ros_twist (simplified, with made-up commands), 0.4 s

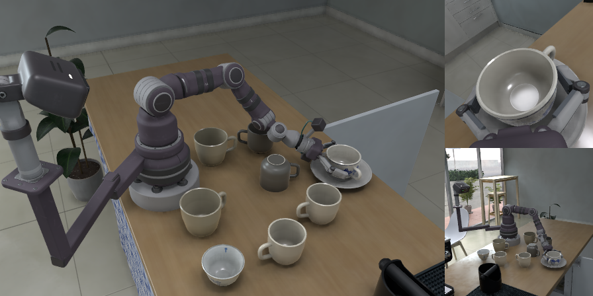R 405 196 39, 93 12 -35, 12 -99 0, 92. Camera 395 -651 654, -29 76 -58, 94 35 -1

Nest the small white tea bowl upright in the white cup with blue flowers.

twist: {linear: {x: 0.000, y: 0.000, z: 0.073}, angular: {x: 0.00, y: 0.00, z: 0.00}}
gripper: {position: 0.092}
